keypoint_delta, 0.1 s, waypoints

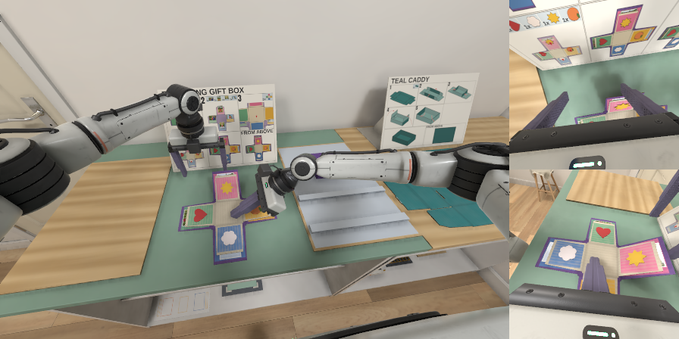R -59 486 292, -71 70 -9, -13 -1 99, 0. L -173 440 435, 0 100 6, 99 0 13, 128. Base. Head -10 45. Camera 506, 0 71 71, 100 0 0

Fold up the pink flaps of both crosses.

R499503500503503499503503499 L509470456502500488502500488 B500500500 E501500
